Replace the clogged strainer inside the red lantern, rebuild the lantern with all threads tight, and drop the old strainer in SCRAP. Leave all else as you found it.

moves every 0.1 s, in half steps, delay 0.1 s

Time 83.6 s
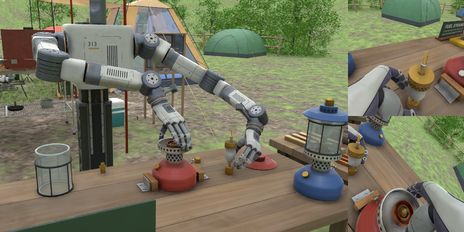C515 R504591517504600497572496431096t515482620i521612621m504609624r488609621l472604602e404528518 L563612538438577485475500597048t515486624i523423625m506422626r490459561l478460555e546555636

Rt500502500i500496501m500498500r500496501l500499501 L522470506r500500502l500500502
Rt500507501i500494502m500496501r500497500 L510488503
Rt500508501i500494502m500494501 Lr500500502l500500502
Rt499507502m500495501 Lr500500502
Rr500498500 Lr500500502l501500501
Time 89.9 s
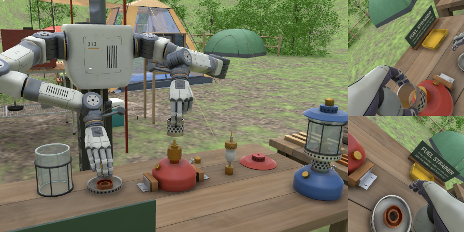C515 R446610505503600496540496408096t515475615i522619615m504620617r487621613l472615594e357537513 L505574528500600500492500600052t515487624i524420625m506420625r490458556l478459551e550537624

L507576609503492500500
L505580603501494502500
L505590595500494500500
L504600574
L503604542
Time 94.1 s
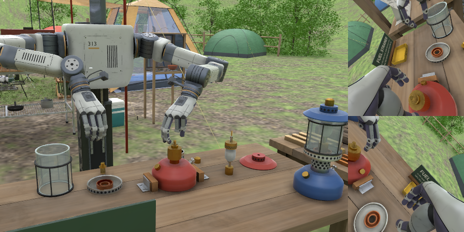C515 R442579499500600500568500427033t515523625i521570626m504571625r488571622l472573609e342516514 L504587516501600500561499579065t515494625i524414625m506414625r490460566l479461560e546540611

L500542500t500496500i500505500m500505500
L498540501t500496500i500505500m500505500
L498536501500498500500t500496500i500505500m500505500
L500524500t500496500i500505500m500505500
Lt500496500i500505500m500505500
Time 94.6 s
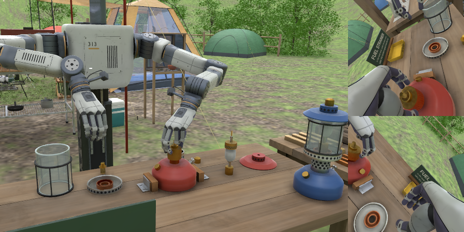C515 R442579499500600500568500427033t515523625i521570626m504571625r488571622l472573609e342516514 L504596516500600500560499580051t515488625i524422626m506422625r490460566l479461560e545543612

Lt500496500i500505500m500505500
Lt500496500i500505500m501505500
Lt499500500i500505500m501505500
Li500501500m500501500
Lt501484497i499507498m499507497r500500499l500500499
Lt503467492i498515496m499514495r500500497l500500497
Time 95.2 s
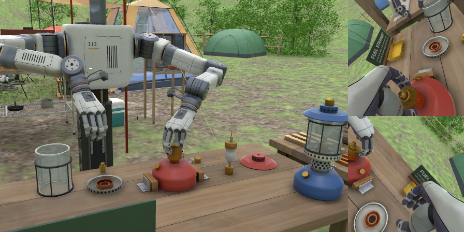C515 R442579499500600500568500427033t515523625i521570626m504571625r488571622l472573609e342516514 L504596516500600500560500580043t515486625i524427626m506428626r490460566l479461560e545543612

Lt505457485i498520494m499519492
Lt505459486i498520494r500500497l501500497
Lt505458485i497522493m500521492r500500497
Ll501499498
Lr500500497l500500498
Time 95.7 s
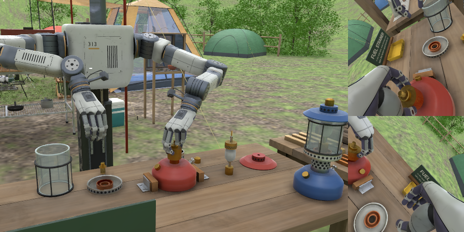C515 R442579499500600500568500427033t515523625i521570626m504571625r488571622l472573609e342516514 L504596516500600500560499580039t515482624i523428625m506429625r490460560l479460554e545543612

hold
Lr500499497l500500498
hold
hold
L497498500r499499499l500499499
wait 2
L499498498498478501500r500499499l500499499
L500498500498456501500
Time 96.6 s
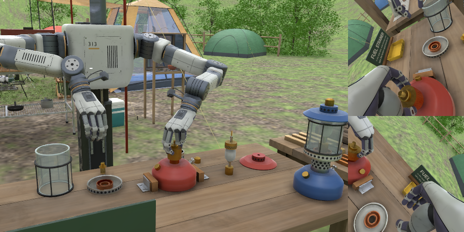C515 R442579499500600500568500427033t515523625i521570626m504571625r488571622l472573609e342516514 L504596516500600500557499582039t513483624i523429625m506429625r490458557l478459552e545543612

L500498500498442501500
L502498499500440500500t511458485i498521494r500499500
L503498498500440500500t515458485i497520494m498523491
L503498498500440500500t517458485
L504498499500440500500
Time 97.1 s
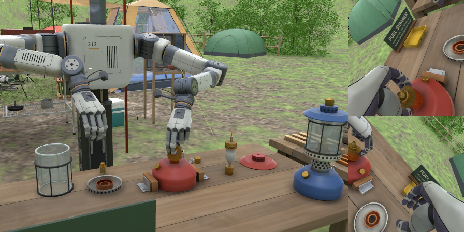C515 R442579499500600500568500427033t515523625i521570626m504571625r488571622l472573609e342516514 L504596516500600500516500599038t509482624i525430625m506428625r490457556l478458551e546544614

L502498499500444500500e489510485
L497498500500464500500i498522493m501519492
L496498501500484500500
Lt503457484
hold
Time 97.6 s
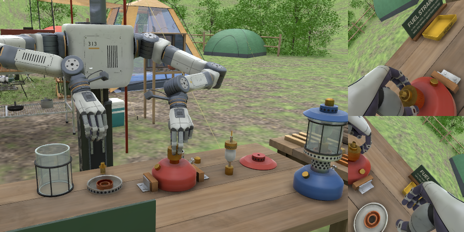C515 R442579499500600500568500427033t515523625i521570626m504571625r488571622l472573609e342516514 L505596516500600500484500599039t519483624i524428625m506430625r490457556l478458551e544546612

hold
Lt501477495i498512498m500510497
Lt501500500i500501500m500501500
Lt500502500i500498500m500498500
L492500496501504502500t500504500i500496500m500496500
L478500474501510502500t500508499i500490499m500490499r500501502l500501501
L467500450500518500500t498510499i500488499m500485499r500502504l500500503
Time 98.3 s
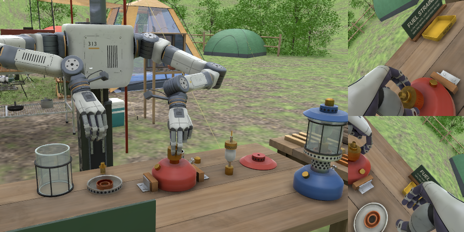C515 R442579499500600500568500427033t515523625i521570626m504571625r488571622l472573609e342516514 L503596515499600500486500599052t518490624i524423626m506424625r490457557l478459551e543546610

L472500441500522500500t497507500i500492500m500490500r500501503l500501503
L489500447500522500500t496499500r500501506l501502506
L512500459500522500500t495495500
L532500469499522498500t492491500r500501505l500500503
L547500490499524498500t488491500r500500502l500500502
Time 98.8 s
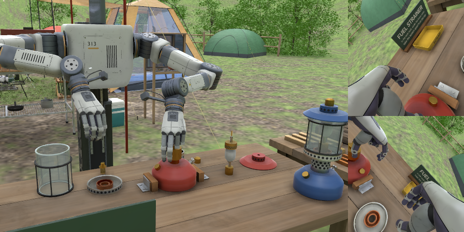C515 R441579499500600500568500427033t515523625i521570626m504571625r488571622l472573609e342516514 L499595503499600500505500600066t526495624i524415625m506414625r490460564l478461558e539545601

L554502510499524498500t486495500r500500502
L543504533500524500500t483503500r500500501
L522506551502524499500t485513500
L490506554503524500500t492517500e520494535
L464506546501524502500t500517500e514494522
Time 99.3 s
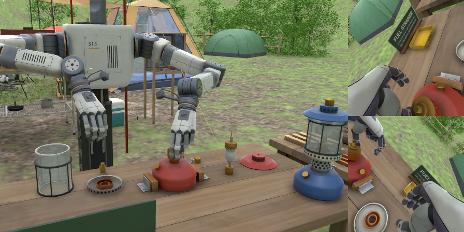C515 R442579499500600500568500427033t515523625i521570626m504571625r488571622l472573609e343516514 L506595509500600500525500597057t503486623i524415625m506414625r490460566l478461559e543543609

L447504526501524502500t506512500
L441502508500522500500t510506501
L448500486500522500500t514499502
L459500468500522503500t516492502
L483500453500524503500t509487501
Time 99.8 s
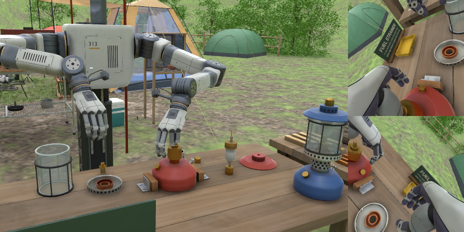C515 R442579500500600499568500427033t515523625i521570626m504571625r488571622l472573609e343516514 L496595511500600500541500591077t515506623i524415625m506414625r490460566l478461559e543543607

L509502454500524500500t500485500
L535502470499524498500t495487500
L550504491499524498500t492492500
L551506515500524500500t490500501
L540508535500524500500t487510501
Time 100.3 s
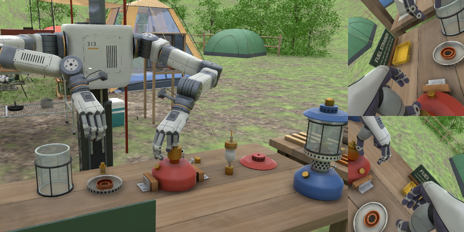C515 R441579499500600500568500427033t515523625i521570626m504571625r488571622l472573609e342516514 L498594503500600500558500582047t526476622i524415625m506414625r490460566l478461559e538543600

L520510555500524500500t486518502
L496510567503524500500t492525502
L467510563503524500500t502526502
L442506547501522502500t510518501
L436502514501522502500t515506501e490502483
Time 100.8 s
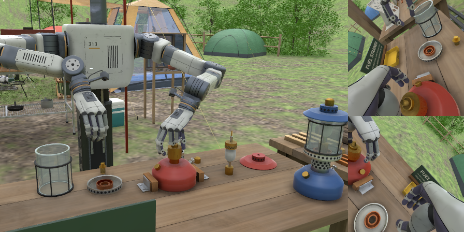C515 R442579499500600500568500427033t515523625i521570626m504571625r488571622l472573609e343516514 L498595516501600499574500567073t504503623i524415625m506414625r490460566l478461559e542544607

L442502485501522502500t514498501
L466500460501522502500t509492501
L491502450500524500500t501489501
L520500453500524500500t495489501
L543502464500524500500t490493501
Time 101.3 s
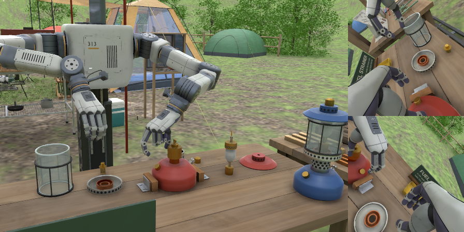C515 R441579499500600500568500427033t515523625i521570626m504571625r488571622l472573609e342516514 L490595508500600500585500552061t530490624i524415625m506414625r490460566l478461559e535544596

L556504489500524500500t487500500
L560506518500524500500t487508500
L556508553500524500500t489513500
L547506572500522500500t495516500
L527504557500514500500t503513500
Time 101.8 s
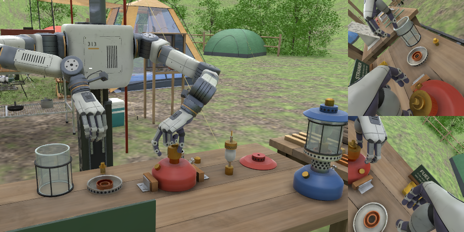C515 R442580499500600500568500427033t515523625i521570626m504571625r488571622l472573609e342516514 L502595513500600500594500534062t508491624i524415625m506414625r490460566l478461559e537544599

L510498525500506500500t504505500
Lt505498501
Lt504496501
L500502500
hold
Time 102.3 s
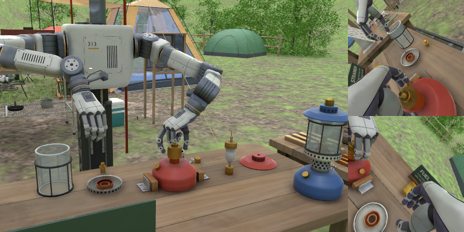C515 R442580499500600500568500427033t515523625i521570626m504571625r488571622l472573609e342516514 L503595516500600500595500532064t514493624i524415625m506414625r490460566l478461559e538545601

Lt501499500
L502502503
Le504494502
hold
hold
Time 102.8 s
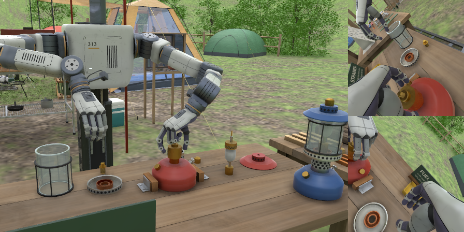C515 R442579499500600500568500427033t515523625i521570626m504571625r488571622l472573609e342516514 L504595517500600500595500532063t515492624i524415625m506414625r490460566l478461559e539544601

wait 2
L500500497t500495500i500505500m500505500
hold
Li500505500m500505500
Lt500496500i500505500m500505500
Lt500496500i500505500m500505500
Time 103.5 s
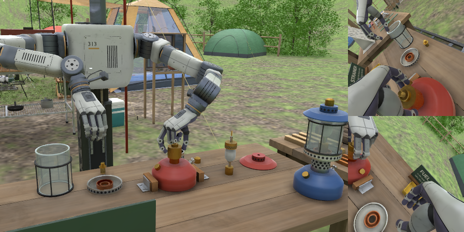C515 R442579499500600500568500427033t515523625i521570626m504571625r488571622l472573609e342516514 L504595517500600500595500532052t515487625i524420626m506420625r490460566l478461559e539544601

Lt500496500i500505500m500505500
Lt500496500i500505500m500505500
Lt500501500i500506500m500505500
Li500501500m500505500
Lt500494499i499502499m500502499
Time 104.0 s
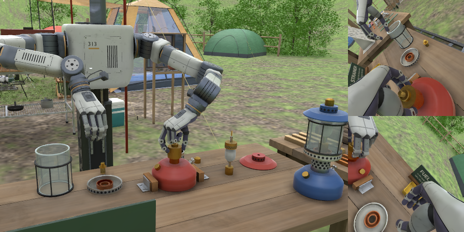C515 R442579499500600500568500427033t515523625i521570626m504571625r488571622l472573609e342516514 L504595517500600500595500532043t515485625i524426626m506426626r490460566l478461559e539544601

Lt501484498i499506499m500504498r500500497l501500498
Lt502477496i499510498m500508497
Lt502477495i499511498m500510497r500500497l501500497
Lt502477495i499512497m500511497r500500497
Lr500500497l501500498
